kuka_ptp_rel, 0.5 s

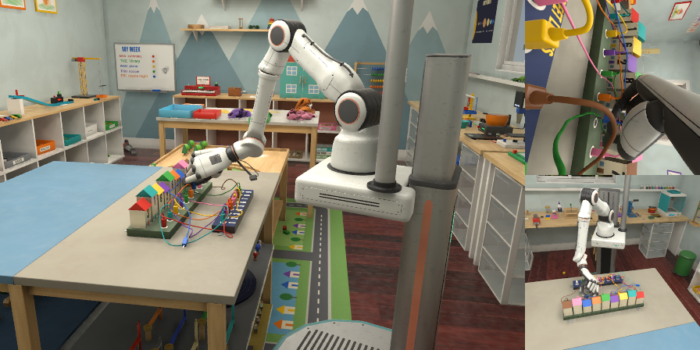R joints 17 48 115 -37 -61 -27, 700 -43 820, 75 -18 -64, 31 95 9, 0, tips 24 51 154, 26 81 157, 9 64 89, -15 61 79, -31 59 72. Torso joints 576. Base. Camera -274 1303 1338, 43 -86 -28, -89 -45 2

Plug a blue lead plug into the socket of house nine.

PTP_REL {A1 1.39, A2 0.11, A3 -0.89, A4 -2.04, A5 0.15, A6 1.05}
